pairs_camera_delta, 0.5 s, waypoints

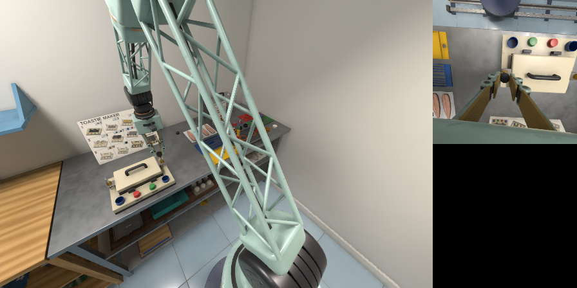R -336 43 838, -1 76 65, -87 32 -38, 28. Base. Camera 743, 0 -76 -64

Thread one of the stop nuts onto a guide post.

position x=+0 y=+7 z=+8 grip=-6 | base forward=+0 left=+0 turn_left=+0.0
